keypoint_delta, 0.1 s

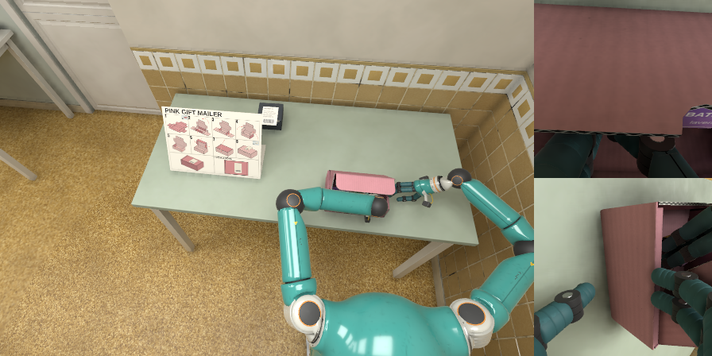R 484 1104 557, -67 74 10, -73 -68 11, 50, tips 0 -34 145, 12 33 146, -12 33 146. L 358 1130 572, 8 81 58, -99 0 14, 0, tips 0 -19 140, 12 -20 158, -12 -23 158. Base. Camera 1174, -3 86 51, 100 3 0

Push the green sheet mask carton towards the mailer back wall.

R499505501492492499512514496t500500500i500494499m500495500 L500500498500498504500498504t500486488i500506500m500503500 B500500500
